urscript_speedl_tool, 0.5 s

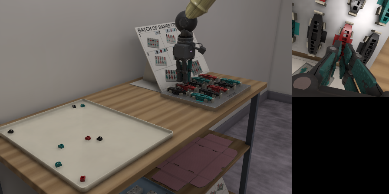R 156 345 1132, 0 100 0, -65 0 -76, 9. Base. Camera 411, 0 35 93, 100 1 0

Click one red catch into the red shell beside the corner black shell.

speedl(in_tool([-0.001, 0.000, 0.021, 0.00, 0.00, 0.00]), a=5)
rq_move(255)
set_base([0.000, 0.000, 0.000])
